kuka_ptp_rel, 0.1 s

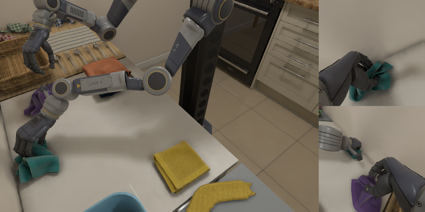R joints 17 48 -28 84 38 -84 -1, 597 -98 962, 0 19 -98, 90 42 9, 30, tips 15 24 124, 21 69 126, 4 69 125, -13 70 122, -28 72 109. L joints 4 55 -56 42 -8 -48 67, 747 112 814, 32 8 -94, -91 -23 -33, 24, tips 16 -29 123, 20 -67 125, 4 -70 125, -13 -67 122, -28 -68 109. Torso joints 558. Base. Camera 609 682 1415, -39 -58 -71, -83 56 0

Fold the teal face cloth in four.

R: GRIP(30.4)
L: PTP_REL {A1 -0.56, A2 0.79, A3 0.87, A4 -1.41, A5 2.56, A6 -0.12, A7 -2.17}
L: GRIP(25.9)
